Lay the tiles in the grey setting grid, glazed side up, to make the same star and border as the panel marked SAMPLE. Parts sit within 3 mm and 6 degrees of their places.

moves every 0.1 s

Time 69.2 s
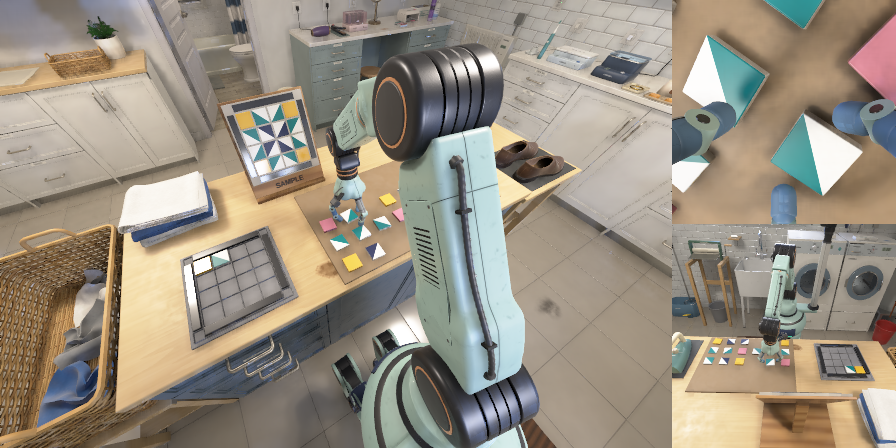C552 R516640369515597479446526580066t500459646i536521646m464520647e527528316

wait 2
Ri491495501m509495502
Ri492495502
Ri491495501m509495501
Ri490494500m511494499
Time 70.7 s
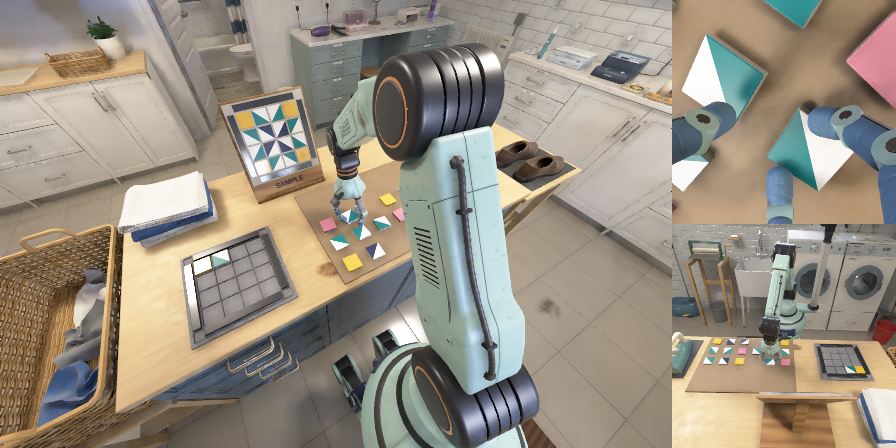C552 R516639369514597479446526580048t500459646i525511649m475511649e527528315

R494486497
R479481492
R463481486500501500500
R452488481499502500500
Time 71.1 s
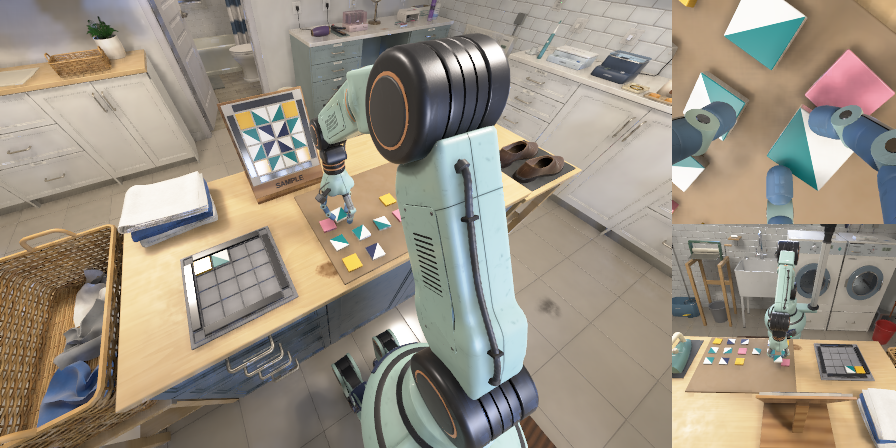C552 R504632365514597479447525581047t500459646i525511650m476511649e525525311

R447496479499502500500
R444499478500502500500
R443500478500502501500
R444500478499502501500
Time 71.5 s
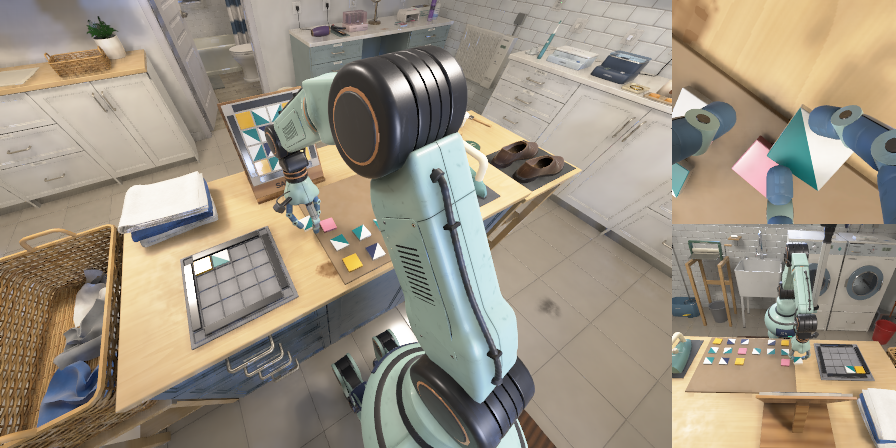C552 R479631355514597478449526582047t500459646i525511650m476511649e516527308

R445500478499502501500
R445501479500502501500
R443501478500502501500
R444501478500502500500
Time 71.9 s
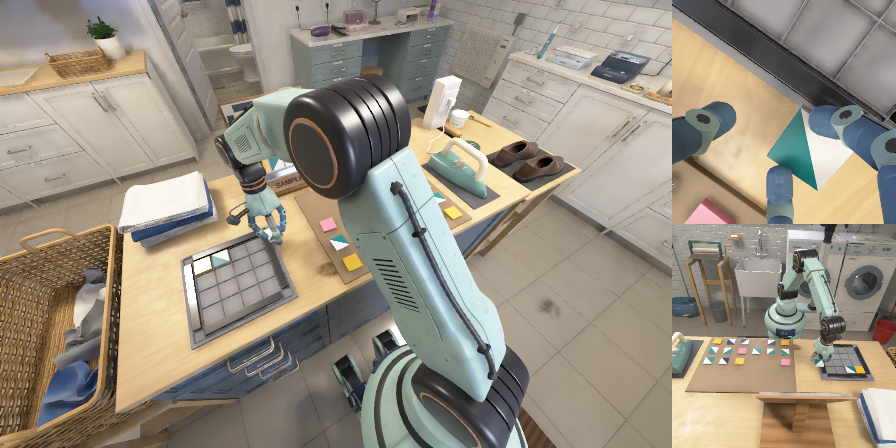C552 R455631345514597478452526584047t500459646i525511650m476511649e504532307

R445500479500502500500
R446501479500502501500
R453502482500502501500
R468505487
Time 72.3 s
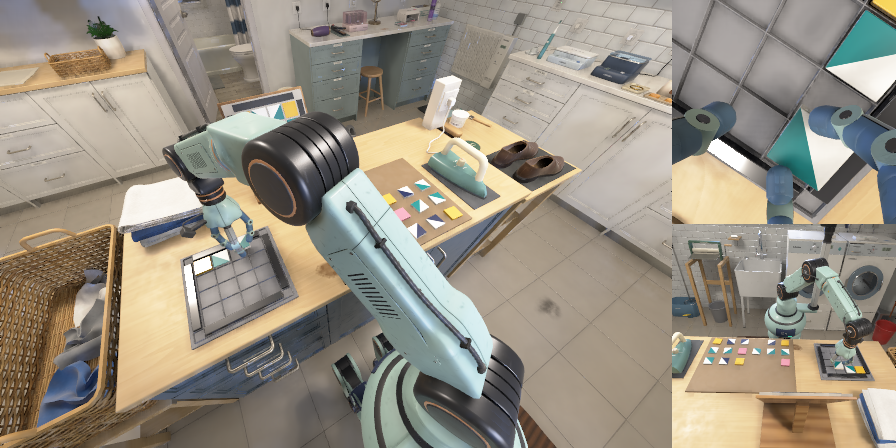C552 R435631338513597478454526585047t500459646i525511650m476511649e492541305

R481507492500501501500
R492505497
hold
hold
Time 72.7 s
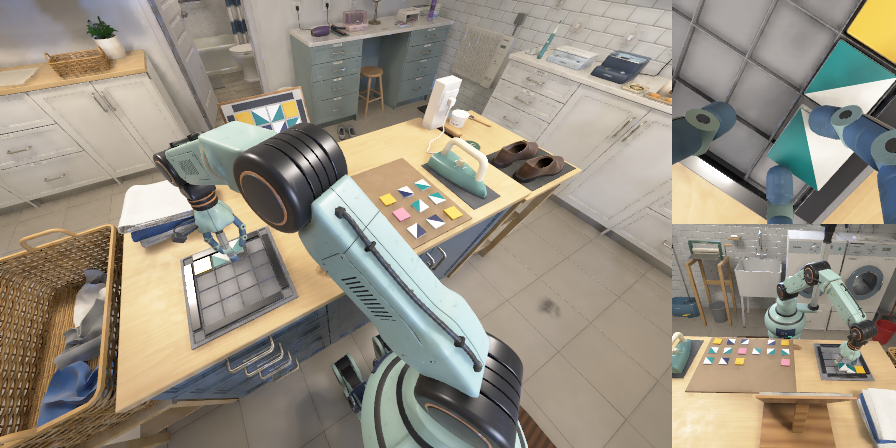C552 R429634336513597478455526585047t500459646i525511650m476511649e489544304

hold
R502507501500499501500
R504514501500498500500
R503513500
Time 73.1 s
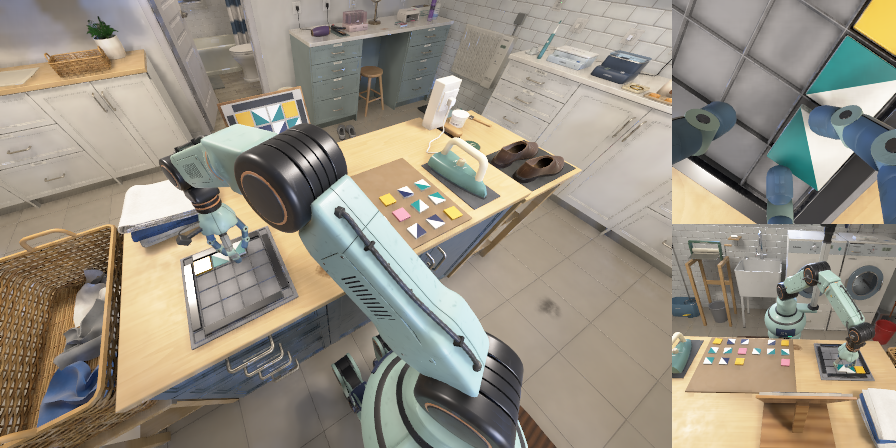C552 R430636336513597478453526585047t500459646i525511650m476511649e489544305

R501509499
R500506500
R500503500
R500501500
hold
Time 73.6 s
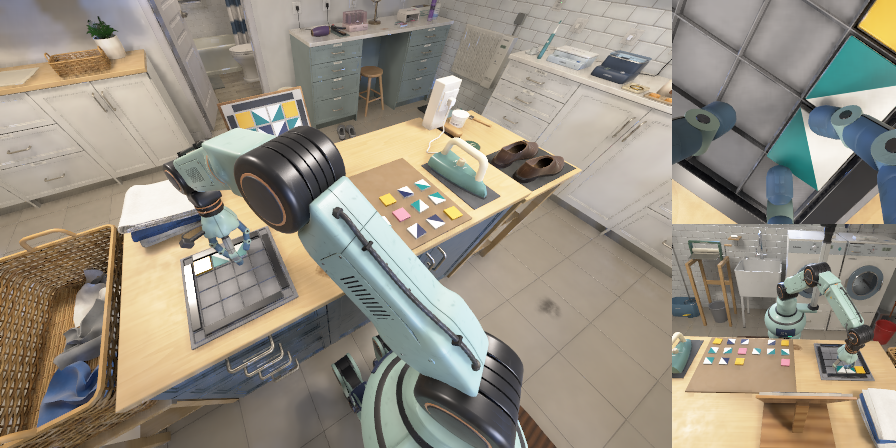C552 R430639336513597478453526584047t500459646i525511650m476510649e488545305

hold
Ri493499498m507499498
Ri500500501m501500500
Rt500498500i502501500m498501500
R500500500t500495500i504502500m496502500
R500499500t500490500i513508498m487509498
R500497500t500494500i517512496m487510498
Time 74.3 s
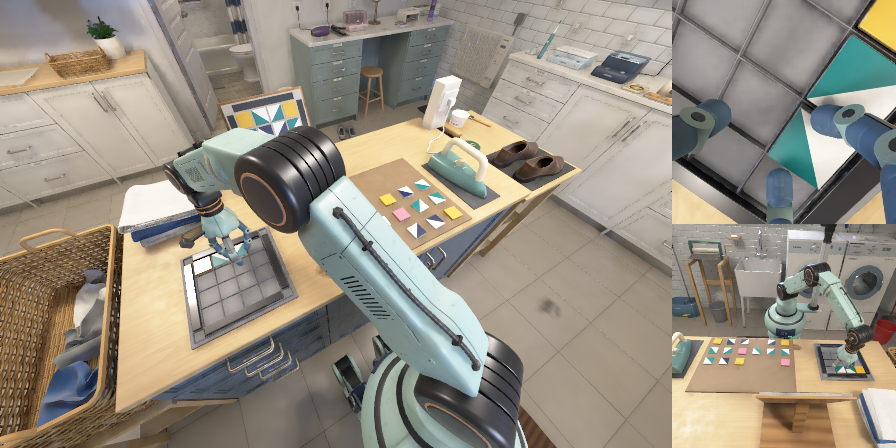C552 R430639336513597478453526584056t500454646i528513649m471513649e488545305

R502492501t500501500i515512496m492508498
R507487503t500506500i508508497
R522483510t500507500i499501499m500501499
R537483516i495497501m501500500
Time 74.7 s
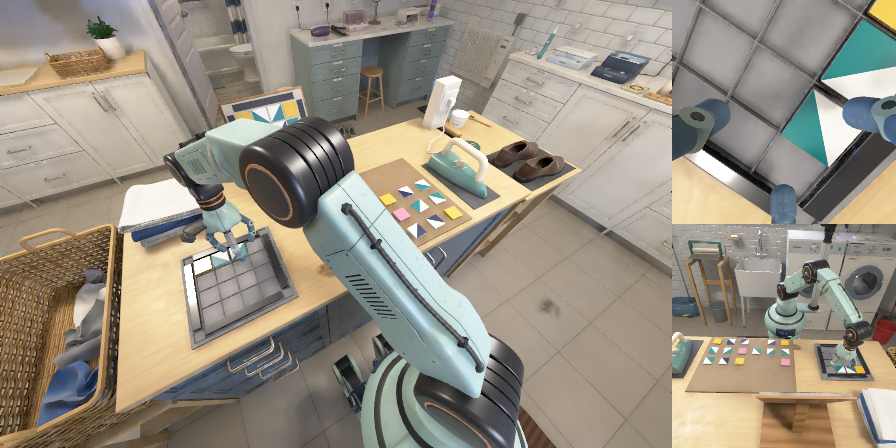C552 R435634338513597478453526585072t500456647i541524645m464521647e492541305

R547489521m501500500
R552496523499501500500
R555499524i498499500
R554500524
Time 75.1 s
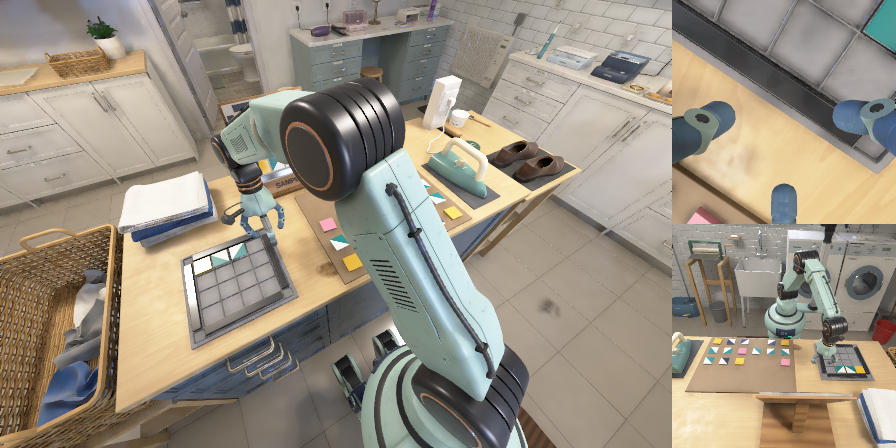C552 R457631347512597477454526585067t500459647i536521647m464521647e505532307

R554500524
R555500524
R555500524
R553500524501500499500
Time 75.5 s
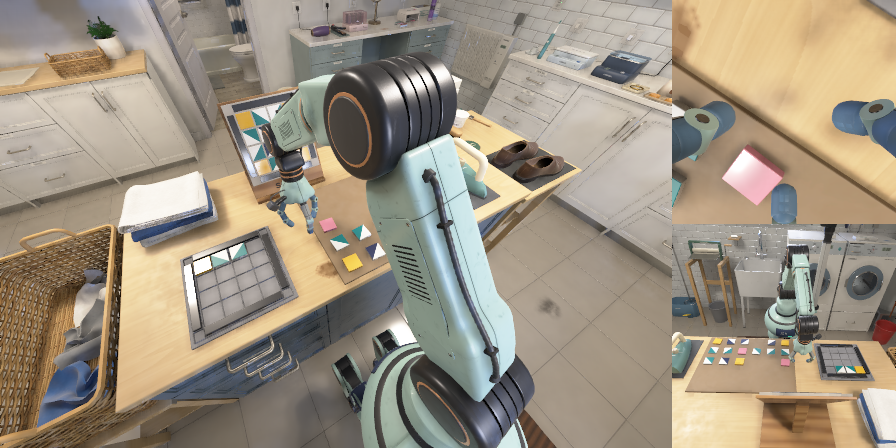C552 R481631358511597477454526585067t500459647i536520646m464521647e516528310

R553500524501501499500
R553500523
R554499523
R555499524
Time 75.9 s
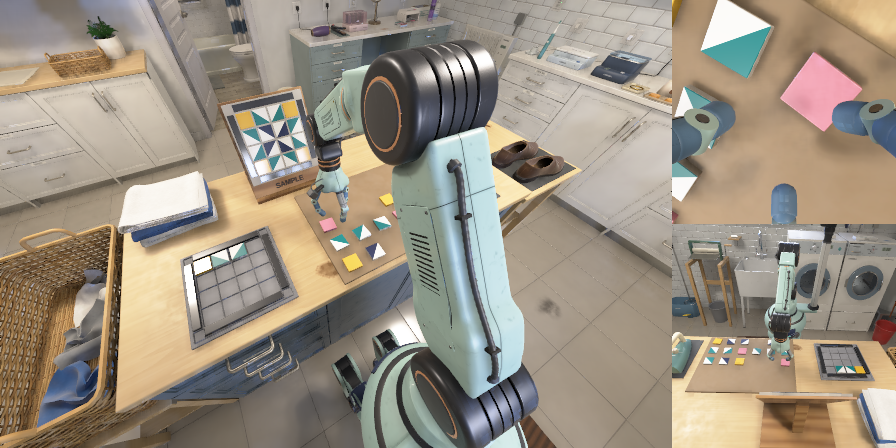C552 R505631368511597477455526585067t500459647i536520646m464521647e525527313

R554500524
R554501524
R555500524500501499500
R554501523
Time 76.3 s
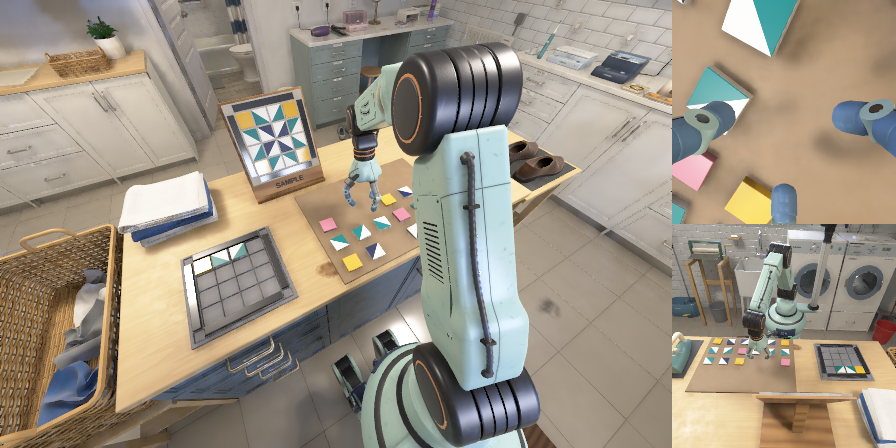C552 R529631378511597477455526586067t500459647i536520646m464521647e534529318

R551503522
R545505520
R531508514
R517510507
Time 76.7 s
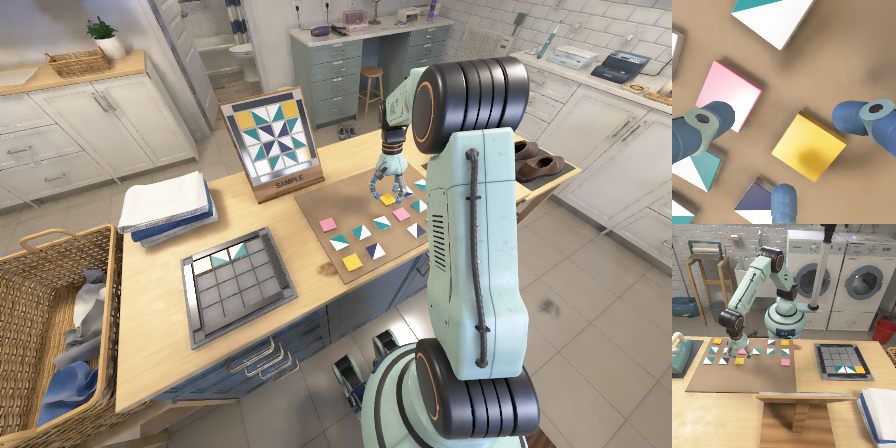C552 R548633387511597476455526586067t500459647i536520646m464521647e541534324

R507507503
hold
hold
hold
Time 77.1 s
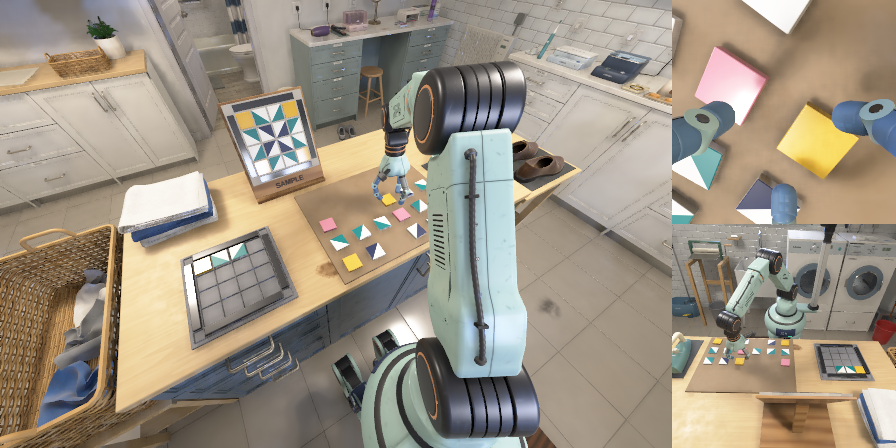C552 R550635387512597477456526586067t500459647i536520646m464521647e542535325

R499506500
R500512500
R500512500
R500508499
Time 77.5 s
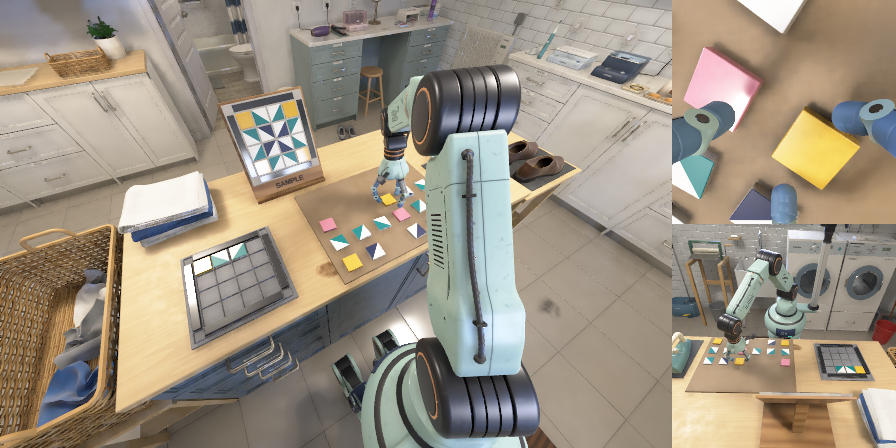C552 R550639387512597477456526586067t500459647i536520646m464521647e542536327

hold
hold
R500500501
hold
Ri491495500m509494500
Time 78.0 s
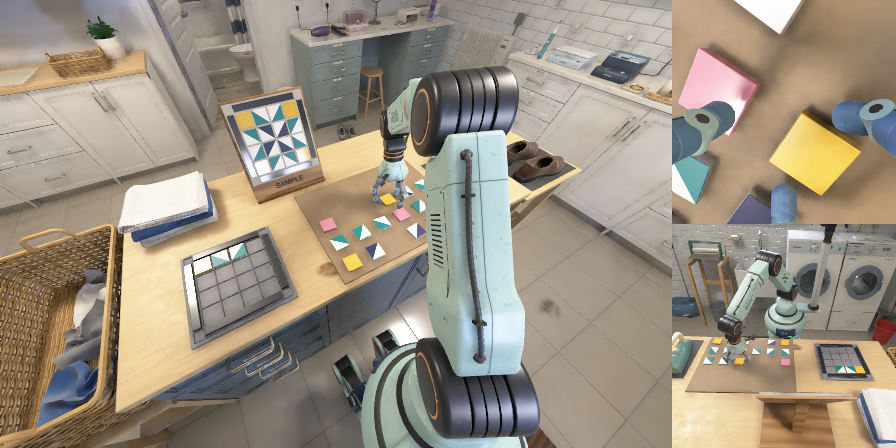C552 R550640387512597477456526586067t500459647i536520646m464521647e542536327

Ri492495502m509495502
Ri492495502m509495501
Ri491495501m510494500
Ri489494499m511494499
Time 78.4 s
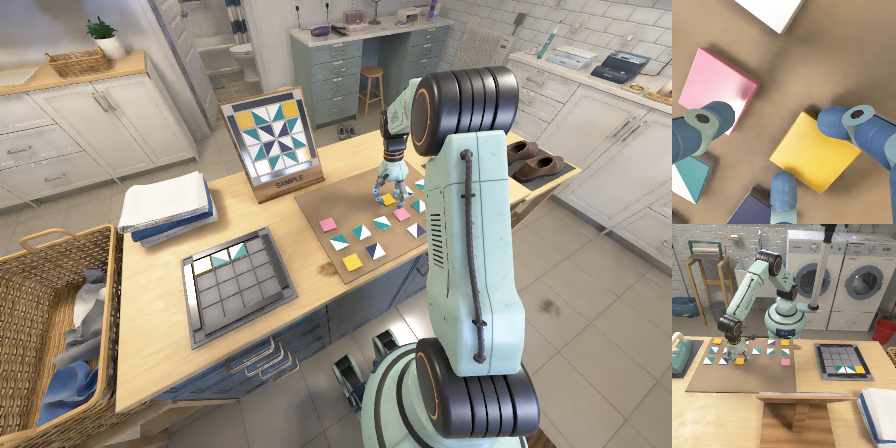C552 R550640387512597477456526586052t500459647i527515648m474515648e542536327

Ri488493498m511494498
Ri486494496m513494497
Ri485495496m514495497
Ri486497496m514497497
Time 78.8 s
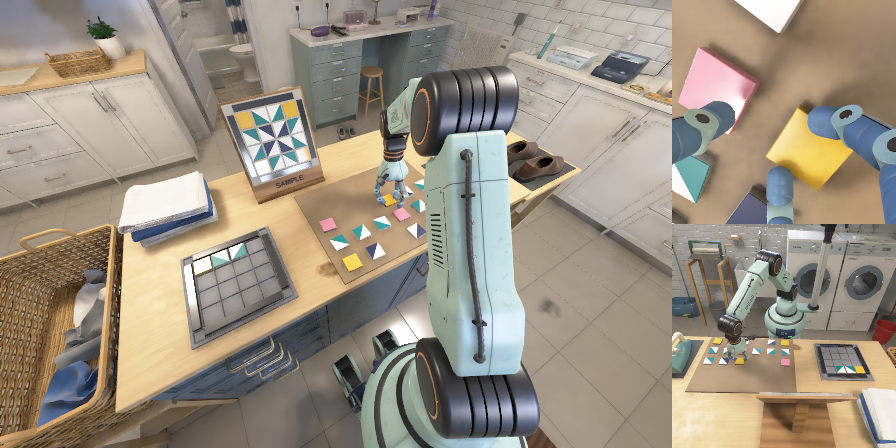C552 R550639388512597477456526586048t500459646i525511649m475511649e542536327

hold
Ri485498496
hold
hold
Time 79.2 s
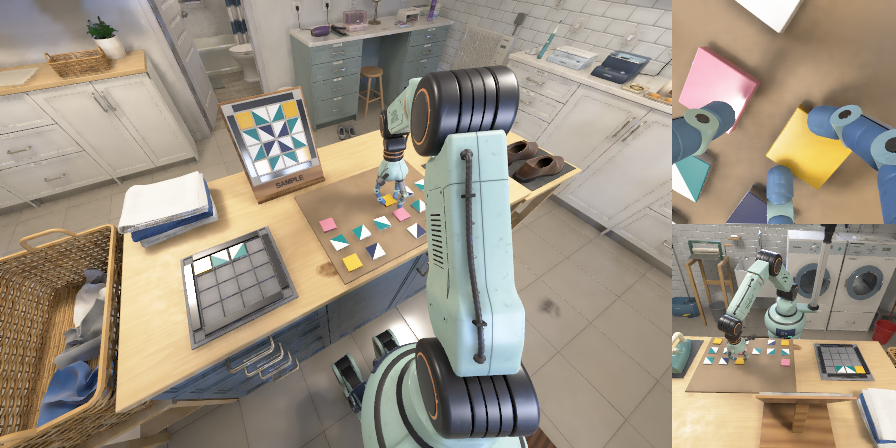C552 R550639388512597477455526586048t500459646i525511649m475511650e542536327

R499494499
R495486497
R479481491
R463481484
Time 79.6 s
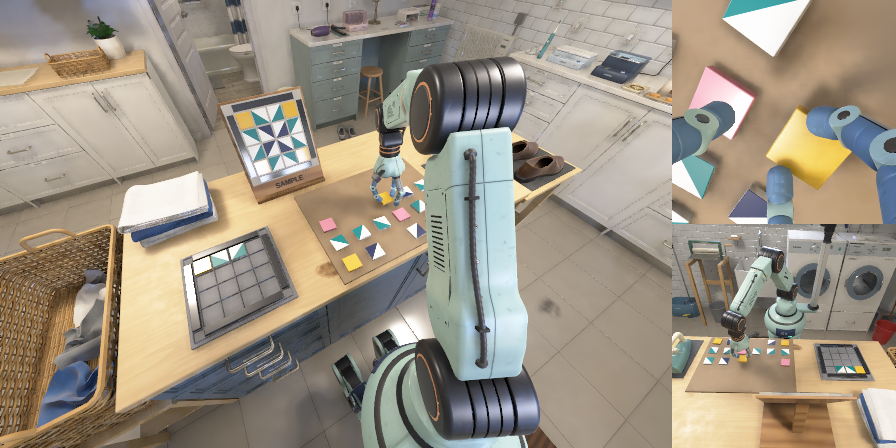C552 R544633385512597477455526586048t500459646i524510649m475511650e540533324

R452487480
R446495478
R445500477
R445500477
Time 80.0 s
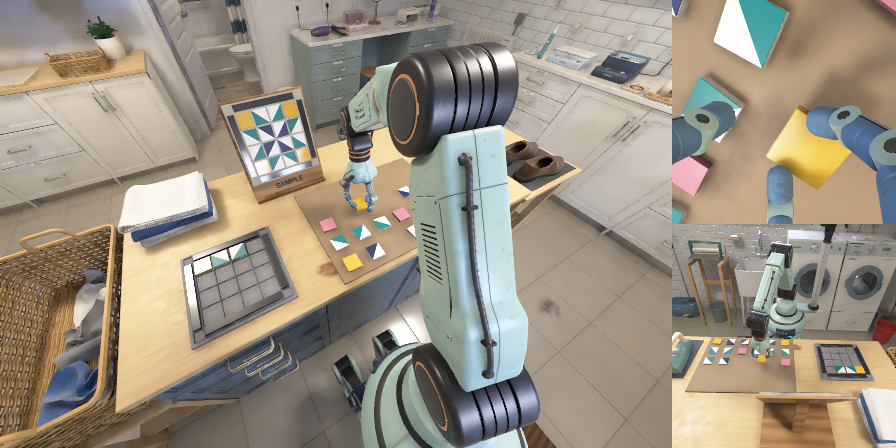C552 R521631375513597477456526586048t500459646i524510649m475511650e531528317

R445499477
R444500476
R445500477
R444500477
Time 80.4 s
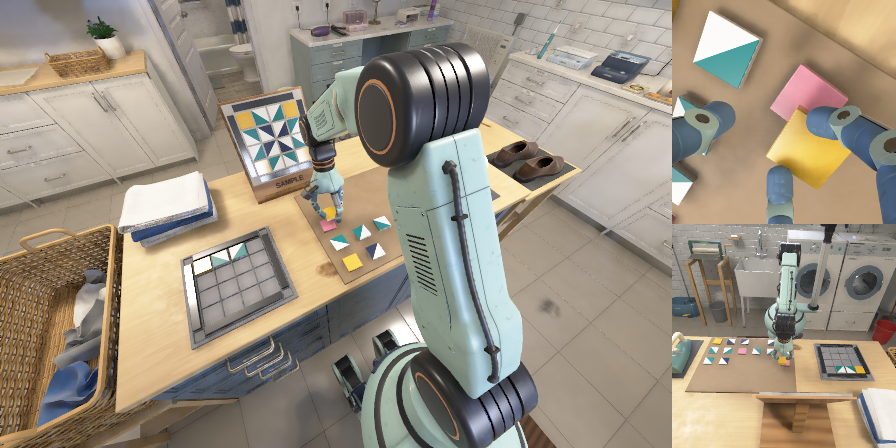C552 R499631366513597477456526586048t500459646i524510649m475511650e522527312

R445500477
R445500477500499501500
R444501476
R445500476
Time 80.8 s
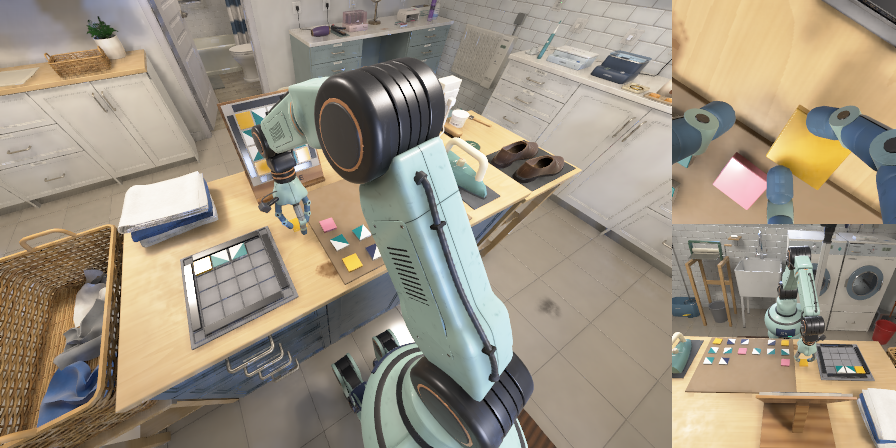C552 R471631354513597478455526585048t500459646i524510649m475511650e512530309

R446500477
R446501478
R448501478
R452502480
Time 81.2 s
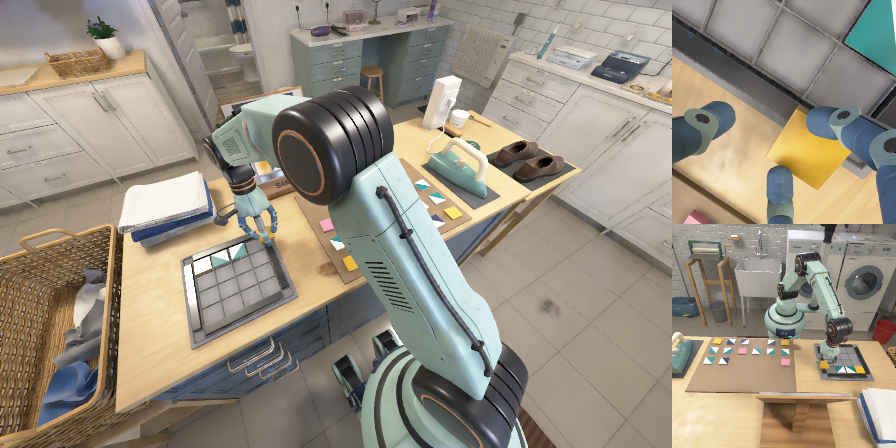C552 R448631345513597477455526585048t500459646i524510649m475511650e501535307

R466505486
R482507492
R493505497
hold
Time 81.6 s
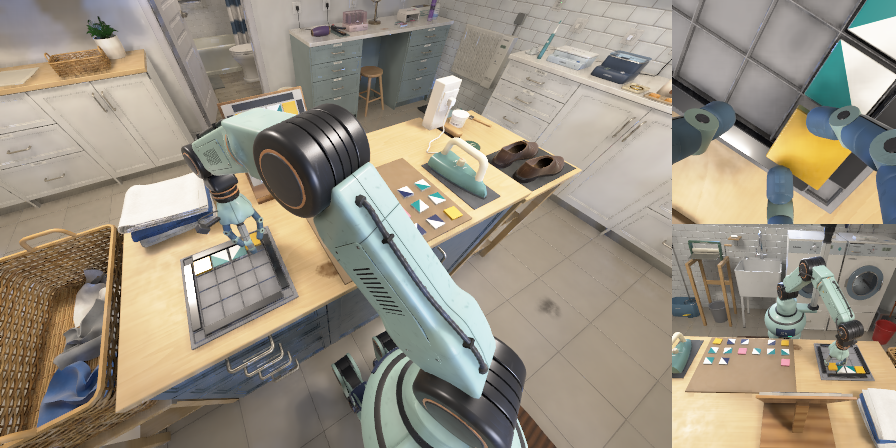C552 R440634342512597477455526585048t500459646i524510649m475511650e495539306

R500500500
hold
R500501500
R501507500
R501513500500501500500
R501512500
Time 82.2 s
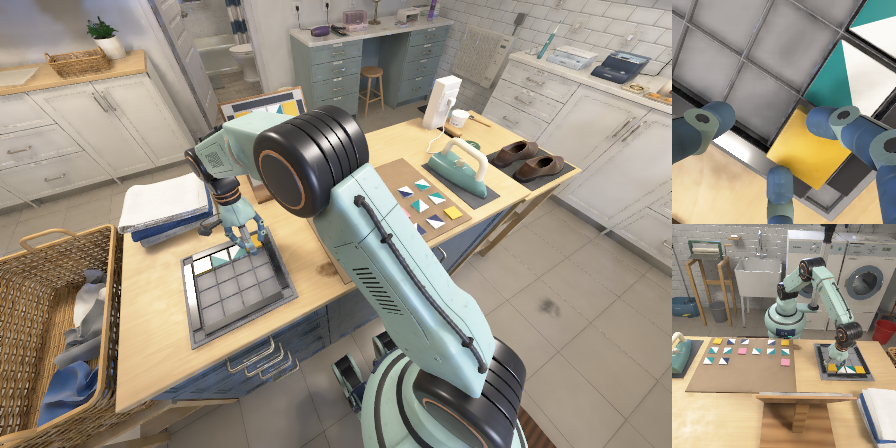C552 R441637341512597477455526586048t500459646i524510649m475511650e495540307

R500509500
R500505500
R500503500
hold
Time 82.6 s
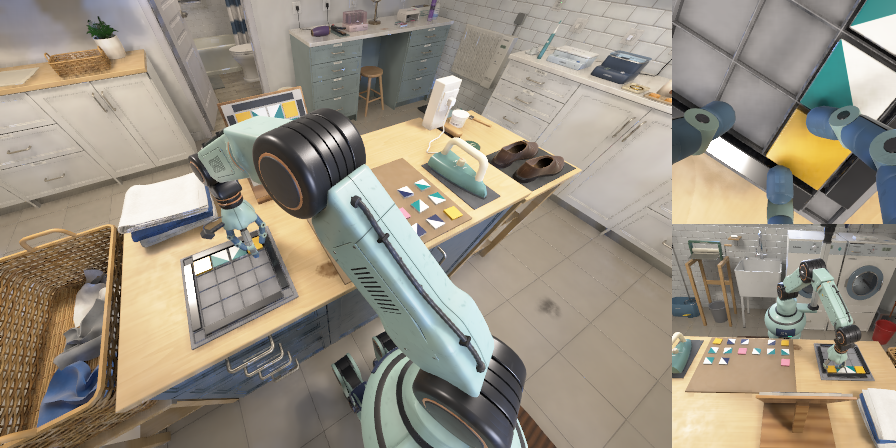C552 R441639342512597477455526586048t500459646i524510649m475511650e494541308

hold
Ri490498497m511498497
Ri496500499m504499499
Rt500499500i501501500m499501500
Rt500496500i503502500m497502500
R500499500t500494500i505503500m495503500
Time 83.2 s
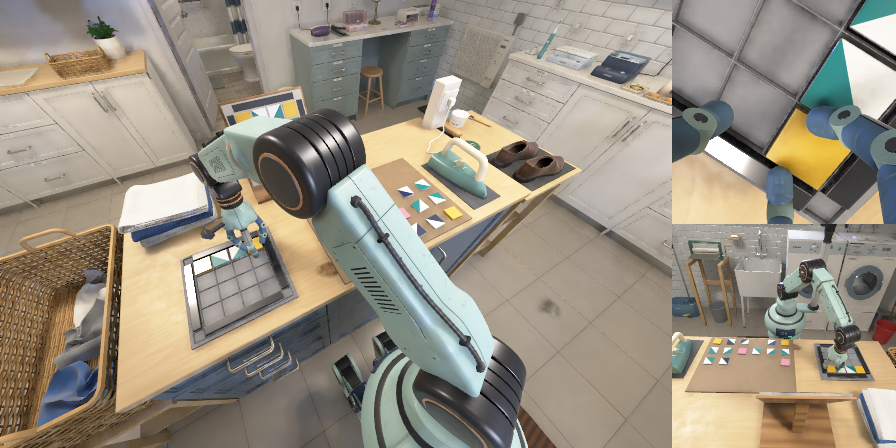C552 R441639342512597477455526586050t500456646i525511649m474512650e494541308

R501497500t500491500i518512498m484511497
R503492500t500497500i517513497m484512496
R508487500t500502500i513511496m487511495
R524483500t500507500i501503498m498503498
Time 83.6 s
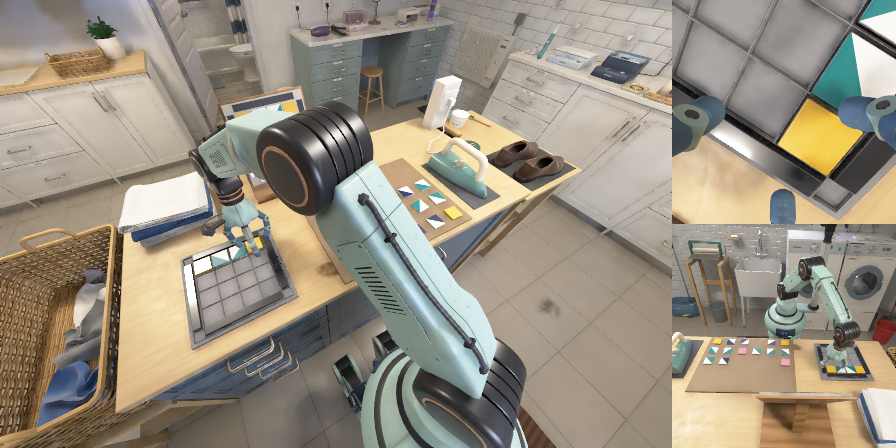C552 R444635341512597477455526586078t500453647i541523646m459523646e496539307

R540483501500499500500t500507500i496499500m504499500
R551489501m505497501
R557496501500499500500i497498501m504498501
R559499501499498499500
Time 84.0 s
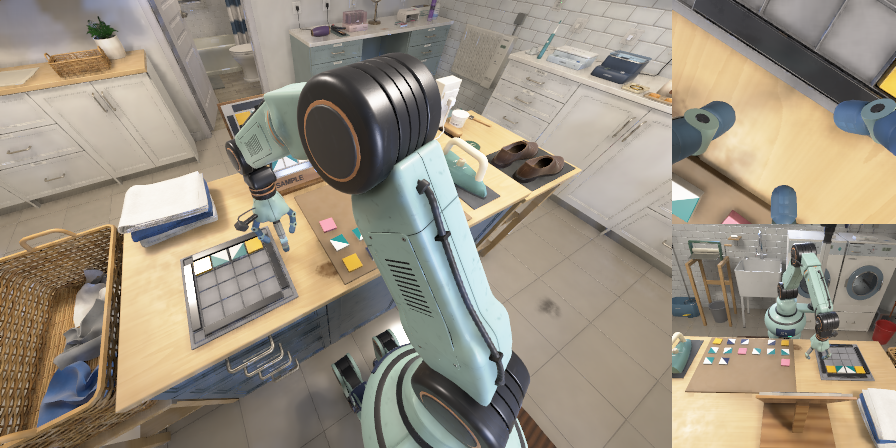C552 R467631342511597478454525585067t500459647i536521647m464521646e509527303

R561499501
R560499500500499499500
R560500500500499499500
R556502501500498499500
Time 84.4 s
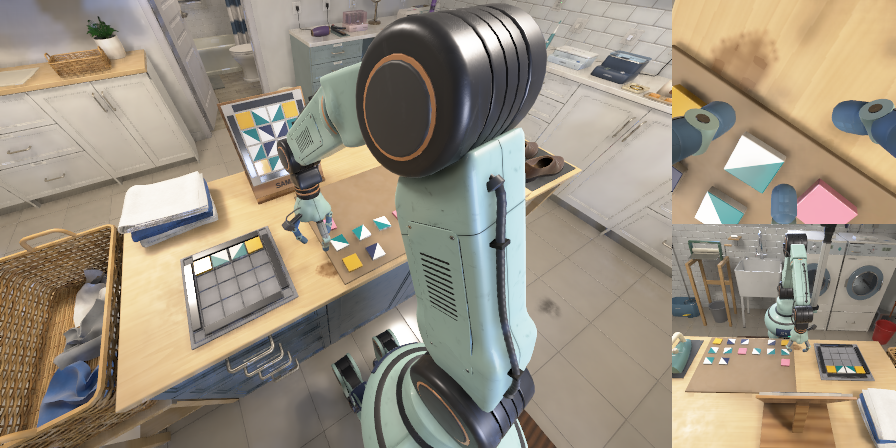C552 R493631342512597477452526584067t500459647i536520647m464521647e522519299

R549505502
R534508501
R520509500
R508506500
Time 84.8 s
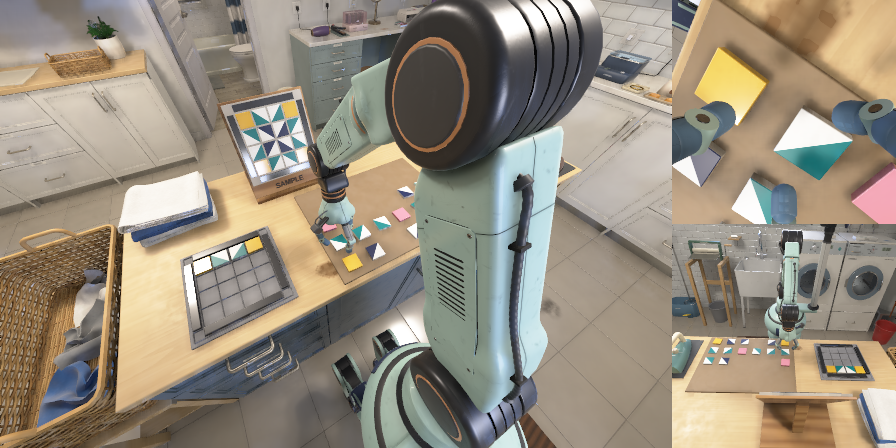C552 R506635342513597477452526584066t500459647i536520647m464521647e527517298

hold
hold
hold
R501507502
R502514503500499500500
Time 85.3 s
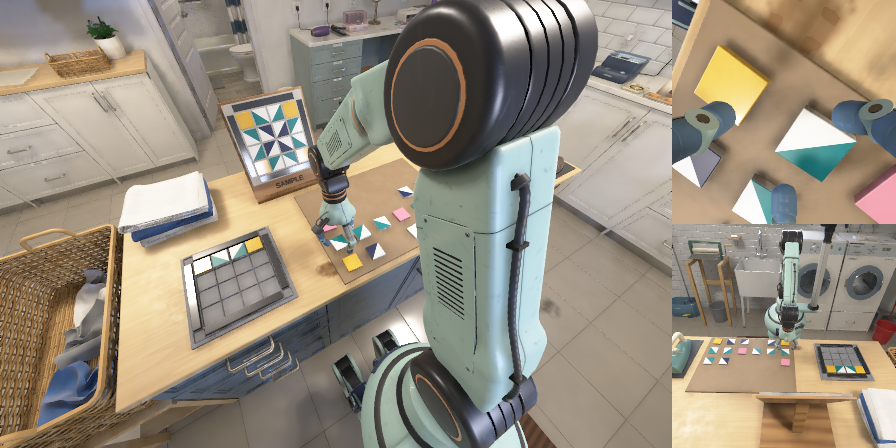C552 R506636342513597477452526584066t500459647i536520647m464521647e527517299

R502513502
R501507500
R500503500
R500501500
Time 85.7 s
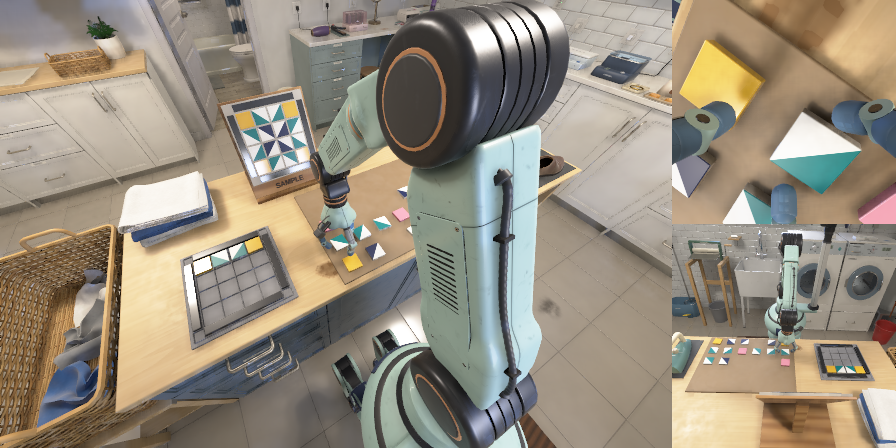C552 R507640342513597477451526583066t500459647i536520647m464521647e526519302

hold
hold
Ri490495501m509495502
Ri491495501
Ri490495501m510494501
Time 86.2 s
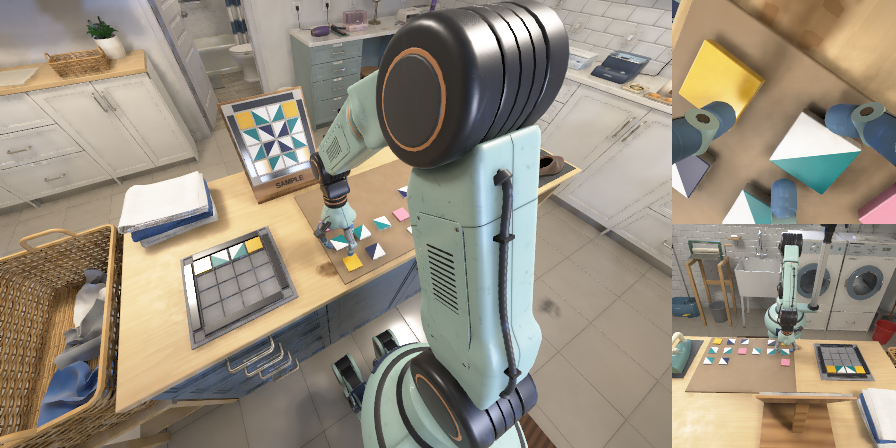C552 R507640342513597478451526583058t500459647i530517648m470518648e526519301

Ri489494500m512493499
Ri489494499m512493498
Ri488493498m513493497
Ri487494497m515494496
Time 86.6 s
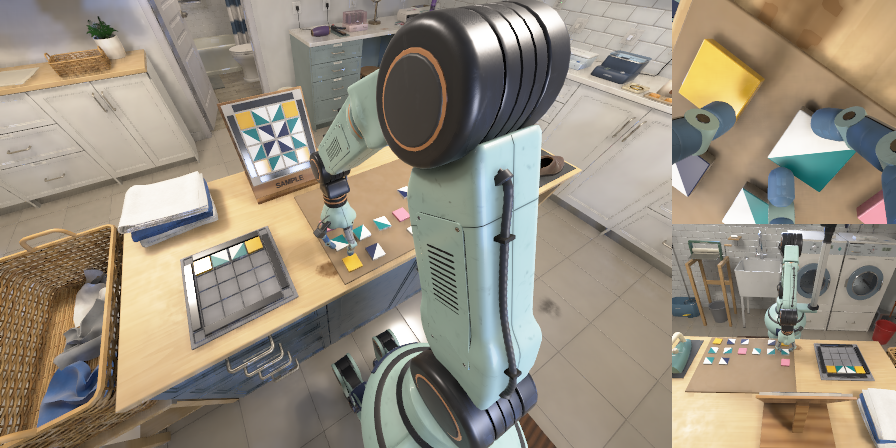C552 R507640343513597478451526583049t500459647i525513649m475512649e526519301

Rm516496495
Rm516498495
Ri487497496
Rm515498495
hold
R500500499
R498493498
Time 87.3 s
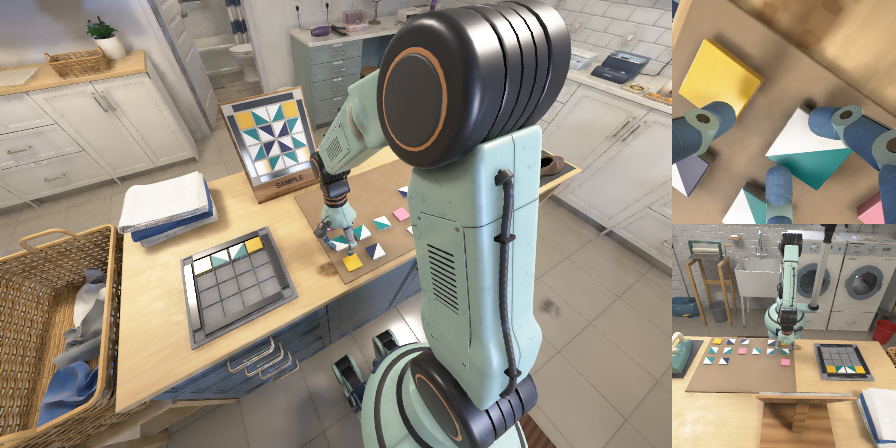C552 R507640343513597478451526583048t500459647i525511649m475510649e526519301

R494485498
R477481493
R459482487500501500500
R447488483
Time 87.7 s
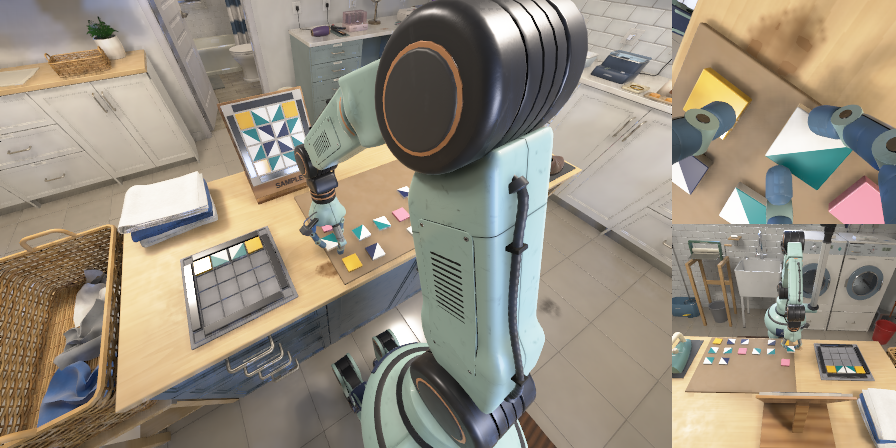C552 R497632339513597478451526584048t500459647i525511649m476510649e525517297

R442496481
R440500481
R439501480499501501500
R438501479499502501500
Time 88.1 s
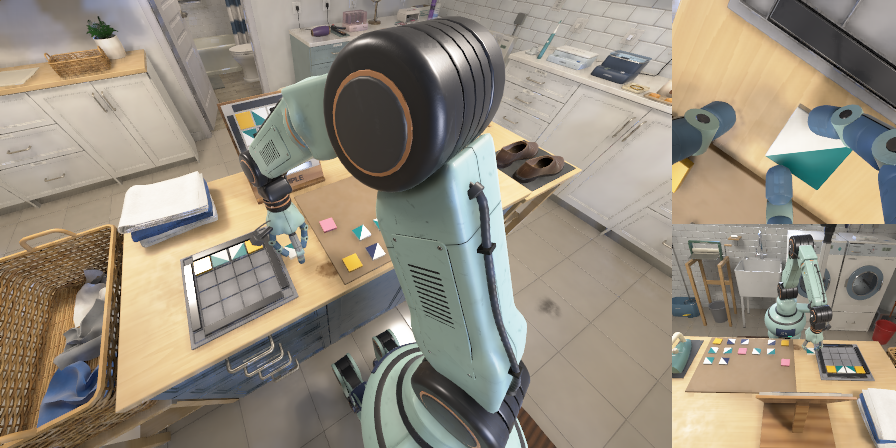C552 R471631331513597478452526584047t500459647i525511649m476510649e514521297

R439500480
R439501481500501501500
R439501480
R439501480500501501500
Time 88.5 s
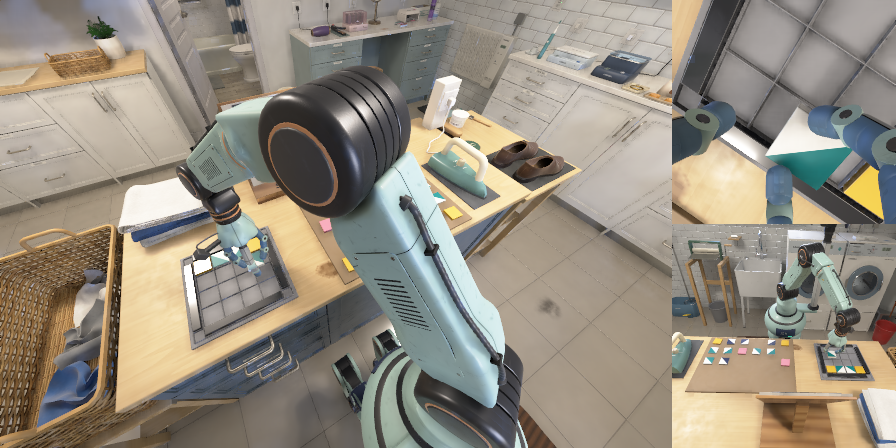C552 R444631322513597478453526584047t500459647i525511649m476510649e500529297

R439501481
R442502482
R449503483500501501500
R464506488
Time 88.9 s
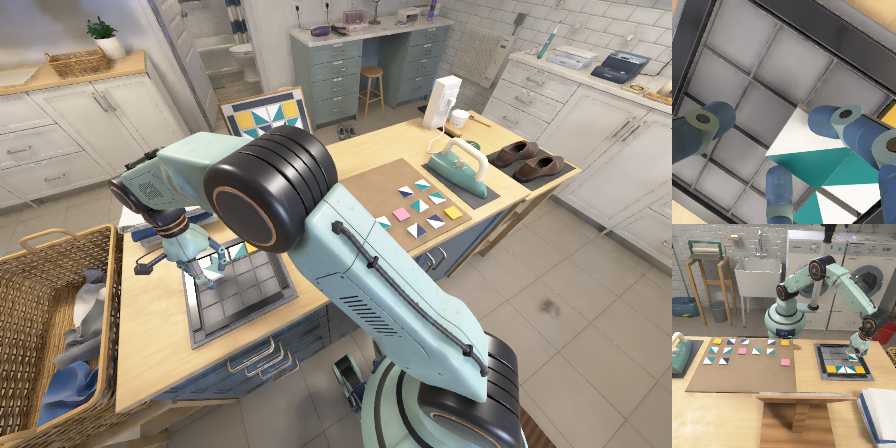C552 R421631315513597478454526585047t500459647i525511649m476510649e485541295

R480508494
R491505498
hold
R500500500
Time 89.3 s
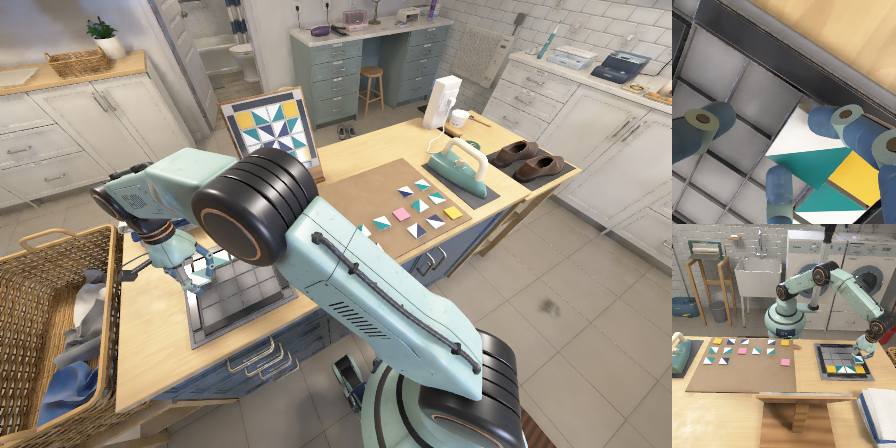C552 R413633313512597478454526585047t500459647i525511649m476510649e481546295

hold
R500502500
R500508501
R501514502500501500500
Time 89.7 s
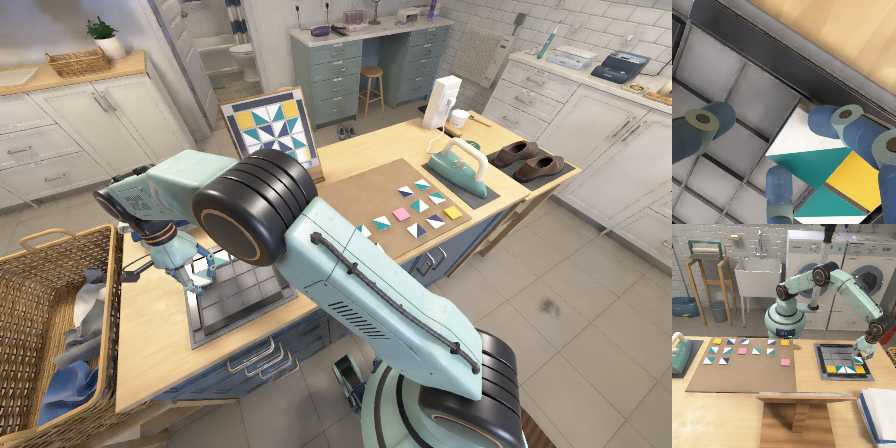C552 R413636313512597477455526585047t500459647i525511649m476510649e481546295

R501513502
R501509501
R500505500
R500503500
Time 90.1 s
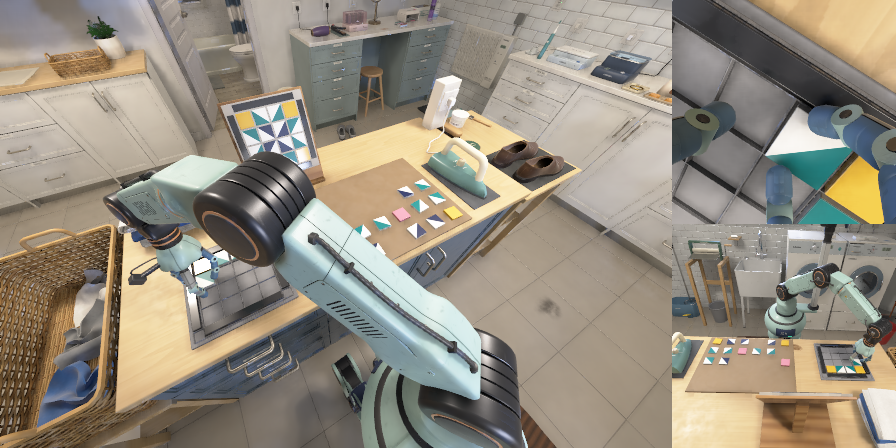C552 R414640313512597477455526586047t500459647i525511649m476510649e480548296

hold
R500501500
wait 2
Ri493499498m508499498
Ri500501500m501500500
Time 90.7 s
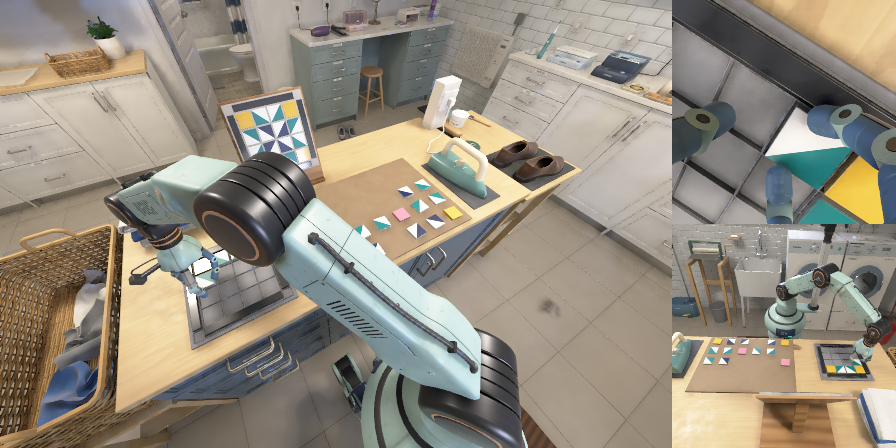C552 R414640313512597477455526586047t500459647i525510649m475510649e480548296

Rt500498500i502501500m498501500
R500500499t500495500i504503500m496502500
R500499499t500490500i513509498m487509498
R500497500t500495500i517512497m487510498
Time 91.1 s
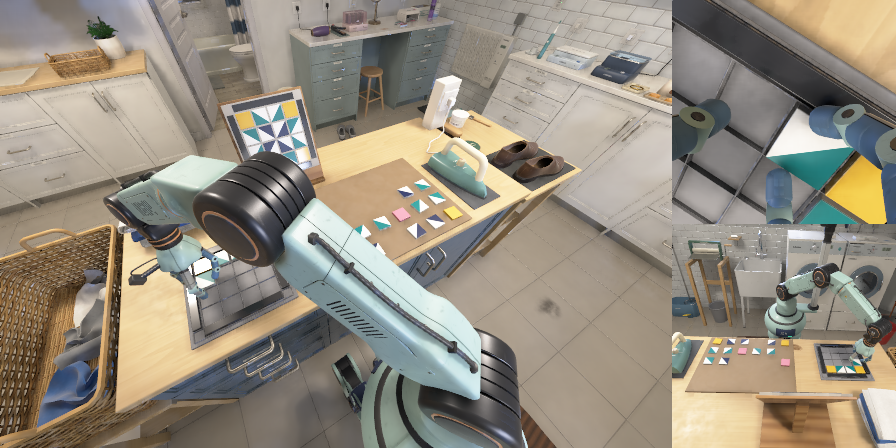C552 R414639313512597477455526586056t500454647i527512648m471513649e480547295

R502492501t500501500i516513497m492508498
R508486503t500507500i509509498
R524483508t500507500i499501500m501501499
R541483512i495497501
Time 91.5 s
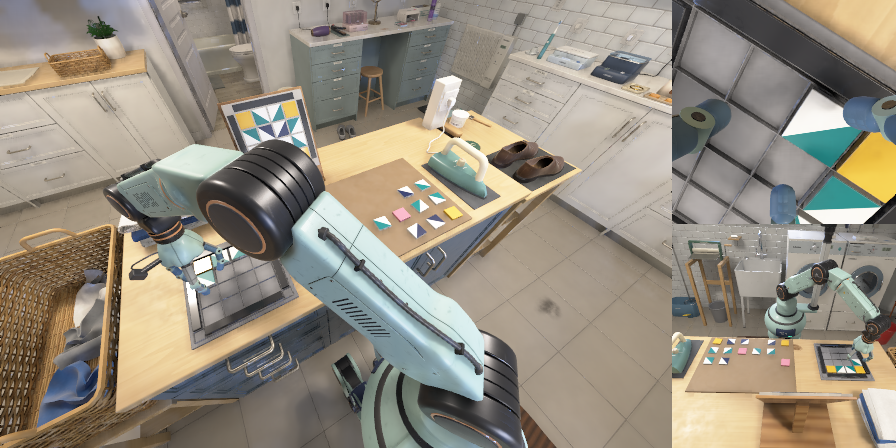C552 R419634315512597478455525586072t500457647i541524645m464520647e485542296

R553488515m501500500
R559495517
R560499518500499499500i498499500
R560499518
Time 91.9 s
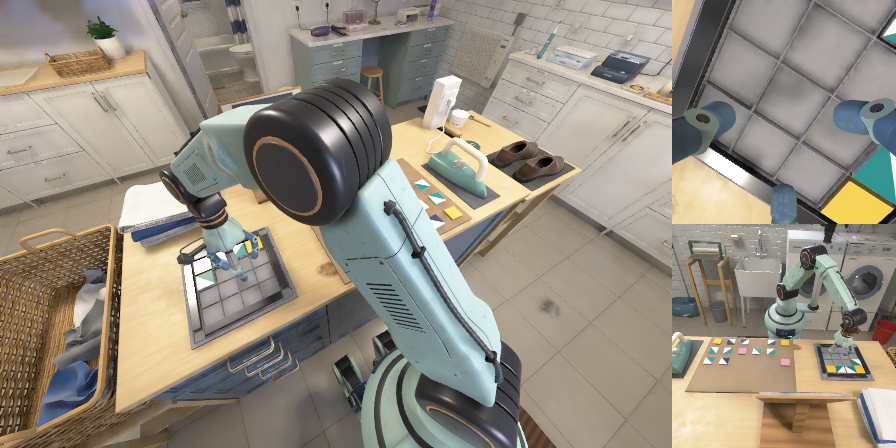C552 R443631322512597477455525585067t500459647i536521647m464520647e500528296

R561500518
R561500518
R560500518500499499500
R560500518
